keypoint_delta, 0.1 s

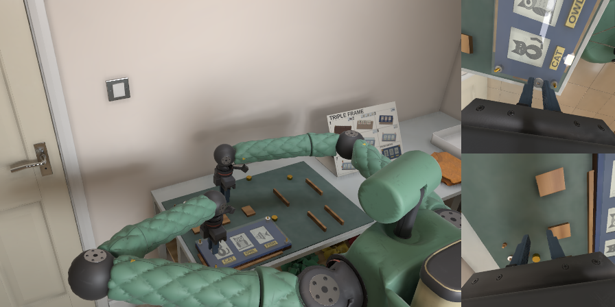R -10 1105 1414, 1 100 -1, 42 -1 -91, 33. L -47 1103 1112, -1 100 1, 51 1 -86, 18. Base. Camera 1188, 1 53 85, 100 -1 0

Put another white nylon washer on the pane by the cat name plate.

R448504526502499503493500499 L517502470497499501504500494 B500500500
